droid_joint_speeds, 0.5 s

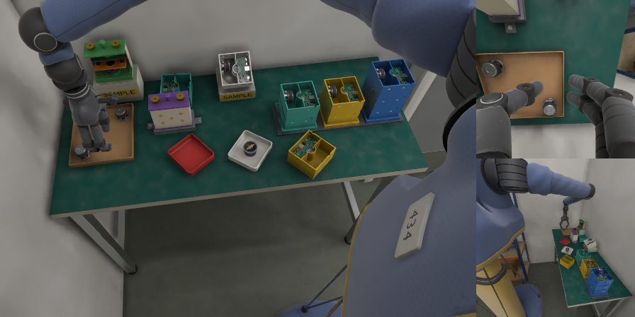R joints 80 42 -102 80 -72 -3 20, 829 -357 111, -3 1 -100, -32 95 2, 39, tips 0 -32 176, 15 30 178, -15 30 178. Torso joints 892. Base. Camera 286 126 980, 15 -50 -85, -96 -27 -1

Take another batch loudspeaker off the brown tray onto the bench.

[-0.05, -0.32, -0.05, -0.57, 0.09, 0.10, -0.42, 0.74, 0.000, 0.000, 0.000, 0.000, 0.000, 0.000, 0.000, 0.000, 0.000, 0.001, 0.000, 0.000, 0.000]
